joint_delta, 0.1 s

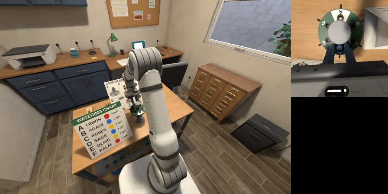R joints -2 31 101 -4 65 170, 534 0 171, -29 -8 -95, -26 97 0, 24. Torso joints 506. Base. Camera 1 120 743, 68 -27 -68, -36 -93 0

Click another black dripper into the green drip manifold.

R484480477503529491504 B500500500
